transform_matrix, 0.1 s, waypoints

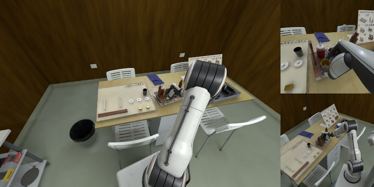R 570 -378 85, 34 38 -86, 74 -67 -1, 26, tips 21 34 177, 21 98 178, 9 64 89, -15 61 80, -31 59 72. Base. Head -24 43. Camera 16 121 794, 66 -29 -69, -40 -91 0
matrix: 0.580 0.741 0.340 0.570 0.633 -0.672 0.385 -0.378 0.513 -0.008 -0.858 0.085; gripper: 0.026; thumb: 0.021 0.034 0.177; index: 0.021 0.098 0.178; middle: 0.009 0.064 0.089; ring: -0.015 0.061 0.080; little: -0.031 0.059 0.072
base: 0.000 0.000 0.000
head: -0.417 0.759

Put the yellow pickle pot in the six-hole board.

matrix: 0.581 0.740 0.339 0.569 0.632 -0.672 0.385 -0.378 0.513 -0.010 -0.858 0.082; gripper: 0.027; thumb: 0.021 0.033 0.176; index: 0.021 0.100 0.178; ring: -0.015 0.062 0.079; little: -0.030 0.059 0.073
head: -0.418 0.759
